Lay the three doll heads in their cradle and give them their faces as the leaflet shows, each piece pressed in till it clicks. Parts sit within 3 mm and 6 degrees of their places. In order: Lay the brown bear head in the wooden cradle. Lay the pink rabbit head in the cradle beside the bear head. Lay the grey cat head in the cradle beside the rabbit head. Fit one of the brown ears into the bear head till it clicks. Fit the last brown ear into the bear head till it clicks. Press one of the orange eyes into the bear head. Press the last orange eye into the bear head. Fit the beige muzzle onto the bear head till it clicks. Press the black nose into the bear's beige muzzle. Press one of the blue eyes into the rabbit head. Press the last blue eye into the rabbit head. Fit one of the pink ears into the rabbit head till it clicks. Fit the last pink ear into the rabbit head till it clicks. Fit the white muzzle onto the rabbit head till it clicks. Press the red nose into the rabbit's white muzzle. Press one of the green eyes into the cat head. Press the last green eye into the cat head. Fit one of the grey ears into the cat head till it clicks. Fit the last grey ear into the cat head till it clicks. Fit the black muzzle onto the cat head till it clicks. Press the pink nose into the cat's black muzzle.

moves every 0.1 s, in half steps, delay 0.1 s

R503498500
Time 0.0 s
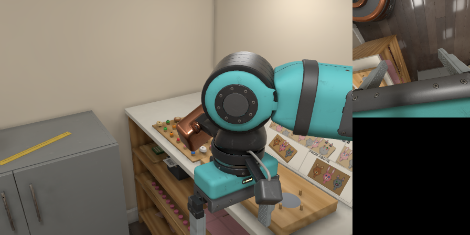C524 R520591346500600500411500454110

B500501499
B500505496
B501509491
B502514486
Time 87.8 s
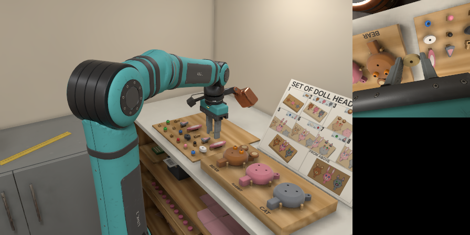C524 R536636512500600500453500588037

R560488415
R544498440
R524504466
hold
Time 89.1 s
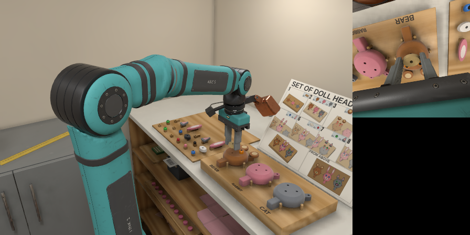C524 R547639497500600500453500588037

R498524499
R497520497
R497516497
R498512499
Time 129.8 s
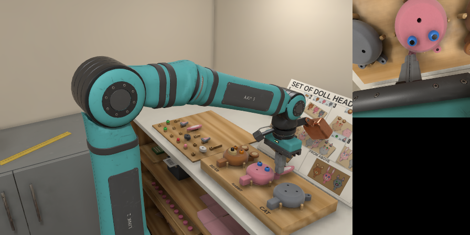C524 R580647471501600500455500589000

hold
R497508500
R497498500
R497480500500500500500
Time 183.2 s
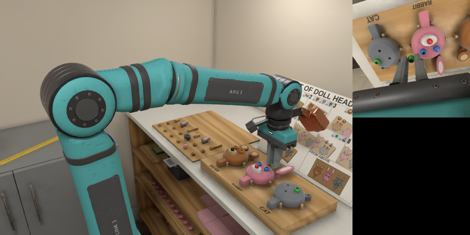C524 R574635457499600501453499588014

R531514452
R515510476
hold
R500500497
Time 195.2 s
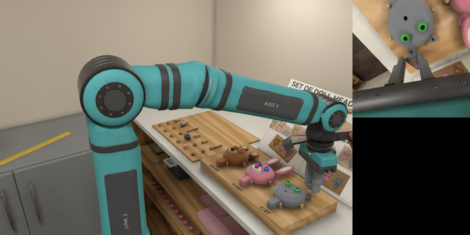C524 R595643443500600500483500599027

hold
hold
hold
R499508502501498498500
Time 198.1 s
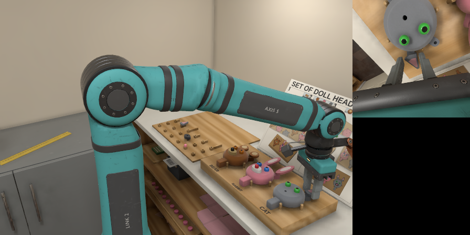C524 R595646443500600500481500598033

hold
R496498499
R496498499500500500493
hold
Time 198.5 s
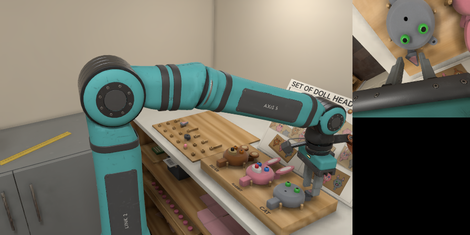C524 R594645443500600500481500598030

R497498500500500500493
R499498502500500500493
R500498500500500500493
R498498499500500500493
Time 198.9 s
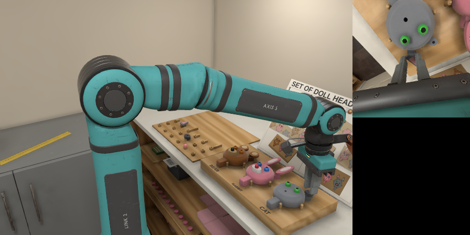C524 R594645443500600500481500598016

R498498499500500500494
R497498500500500500495
hold
R498498499501500498497
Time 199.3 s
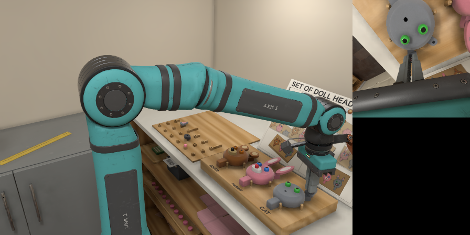C524 R594645443500600500481500598005

R498498499
hold
R498500499
R498508499
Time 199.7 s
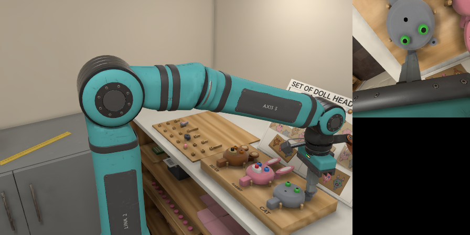C524 R594645443500600500481500598000

R498518499
R497524500
R499522502
R497520500
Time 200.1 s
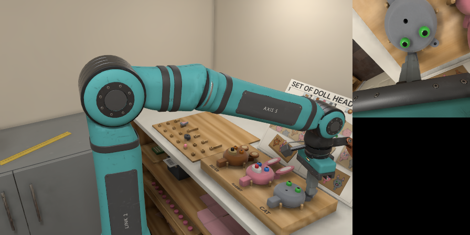C524 R594647443501600500481500598000

hold
R497518500499500502500
hold
hold
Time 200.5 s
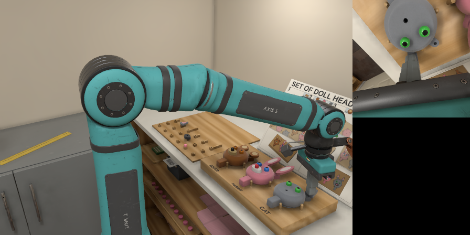C524 R594648443500600500481500598000

R497508500
R497496500
R496480499
R493462502
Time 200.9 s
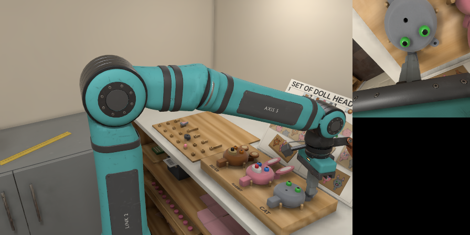C524 R594647443500600500481500598000

R486448517501498498500
R474446539500494500538
R458460567500492500500
R443480591500488500500
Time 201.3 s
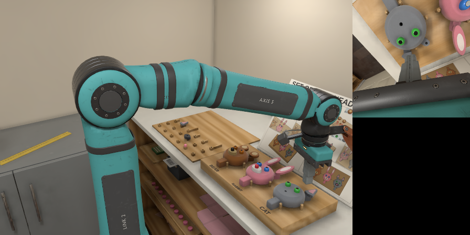C524 R590638449500600500478500598021

R434494604500488500500
R430498609500486500500
R430498609502486501500
R430498609502486501500
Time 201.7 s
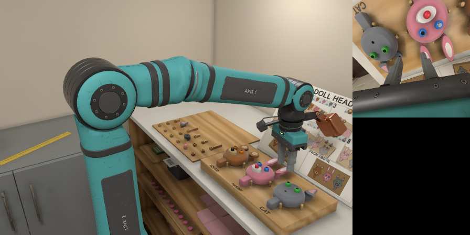C524 R579638469500600499470501595038

R429498610502488501500
R429498610502488501500
R430498609503486500500
R430498609503486500500
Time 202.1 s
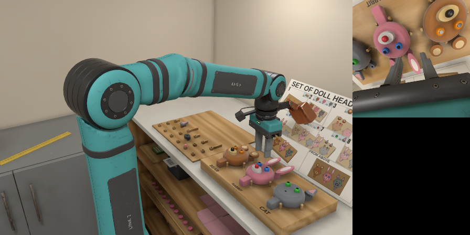C524 R566638489501600499463501593038

R430498609502486501500
R432500610502488501500
R432502610502488501500
R430502609502486501500
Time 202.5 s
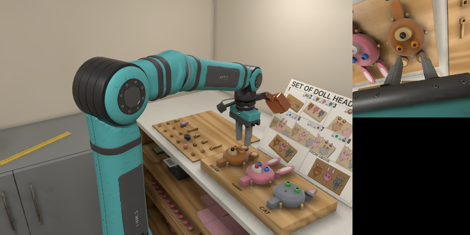C524 R554638509501600499455501589038

R430508609502486501500
R431512607502486501500
R431518607502488501500
R433518608502488501500
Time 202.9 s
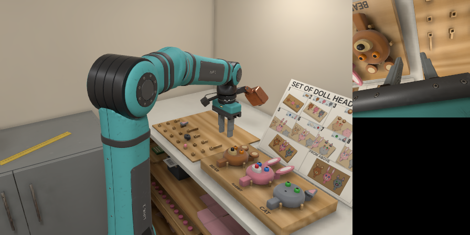C524 R542640528501600499447501585038

R433518608502488501500
R431516607502486501500
R431518607502486501500
R431518607502486501500
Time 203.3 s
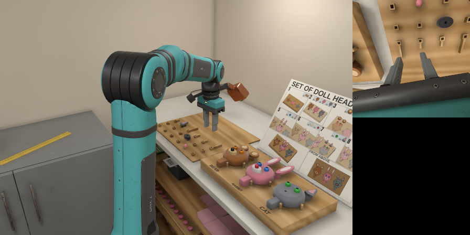C524 R530643548501600499440501580038

R431518607502488501500
R431518607502488501500
R433518608502486501500
R433518608502486501500
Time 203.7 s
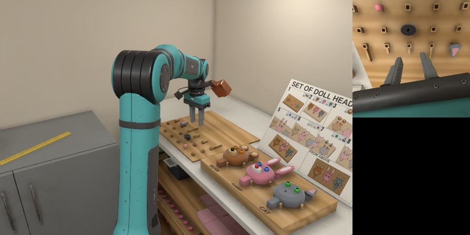C524 R517647568500600499434501575038

R435518603502488501500
R440518594502488501500
R456518570
R469518545503494500500
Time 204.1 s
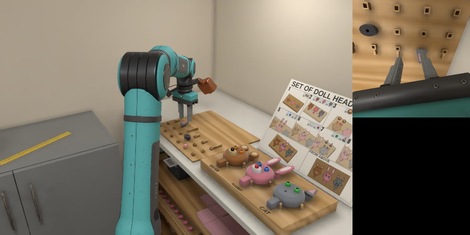C524 R507651585500600499429501570038

R486512519
hold
hold
hold
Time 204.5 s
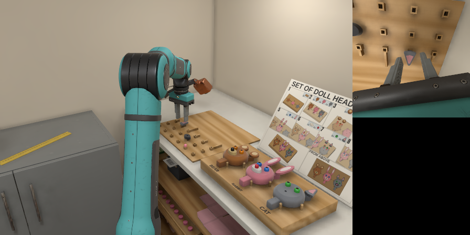C524 R505653588500600500428500569038

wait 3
R500496497
hold
hold
R500508497
R500518497
R500526497
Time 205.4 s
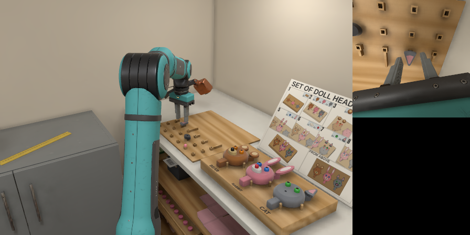C524 R505654588500600500428500569038

R500524497
R500516497
hold
hold
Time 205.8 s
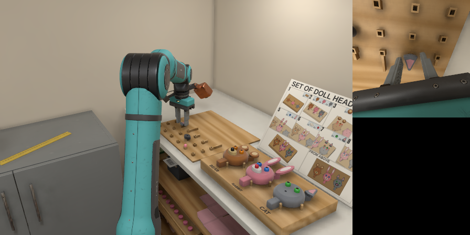C524 R506658588500600500428500569038

hold
R498496499500500500496
hold
R498498499500500500496
hold
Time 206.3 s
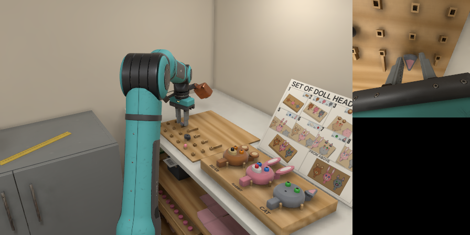C524 R505658588500600500428500569030

R500498497500500500496
hold
R500496497500500500496
hold
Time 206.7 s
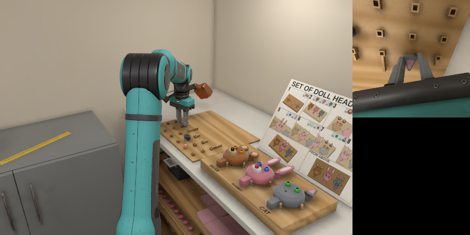C524 R506658588500600500428500569027

R498494499
R498486499
R497476497
R497460497
R501452493
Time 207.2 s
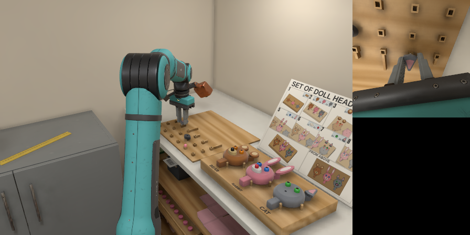C524 R505655588500600500428500569027

R516452472
R534460445
R552468415
R563474396
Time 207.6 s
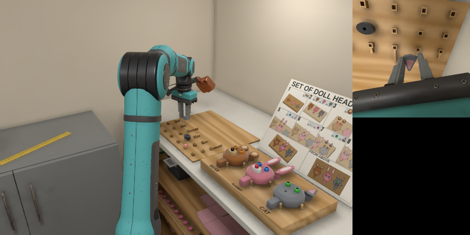C524 R511648580500600500428500569027

R568478387
R570480386
R570482386
R570482386
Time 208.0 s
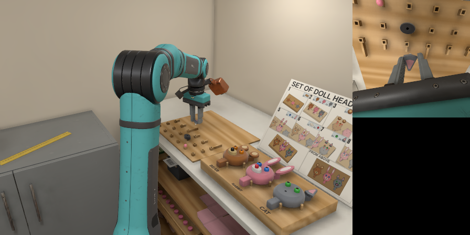C524 R523644559500600500428499569027

R570480386
R570480386
R570480386
R571480384
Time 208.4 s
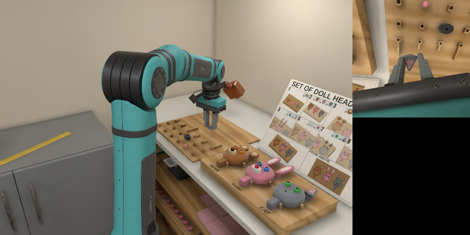C524 R536641539500600501428499569027

R572480385
R572482385
R571484387
R570488386
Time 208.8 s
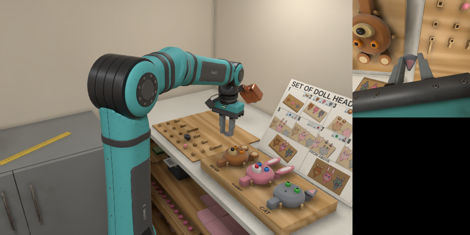C524 R549639519500600501428499569027

R571490384
R571494384
R572496385
R572498385
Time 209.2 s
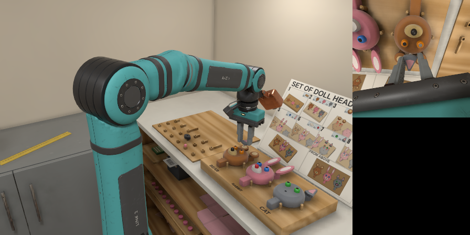C524 R562638498500600501428499569027

R572498385
R571496384
R571500384
R572502385
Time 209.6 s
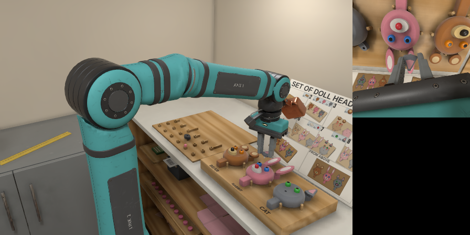C524 R574638477500600501428499569027

R571510390
R565516397
R547522424
R529522451
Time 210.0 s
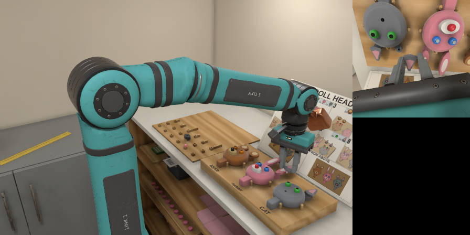C524 R586641459500600501428499569027

R514516478
hold
hold
hold
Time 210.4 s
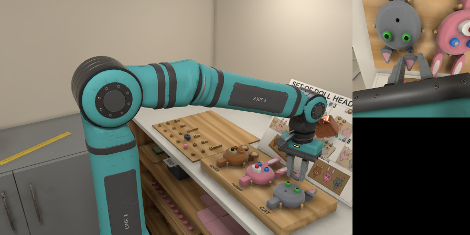C524 R588643456500600500428500569027

R499508502500502500500
R499518502
R500524500
R500522500
R498516499
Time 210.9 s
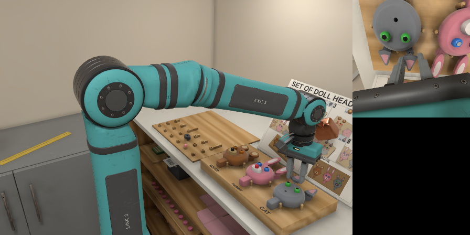C524 R588646457500600500428500570027

R498512499
hold
hold
hold
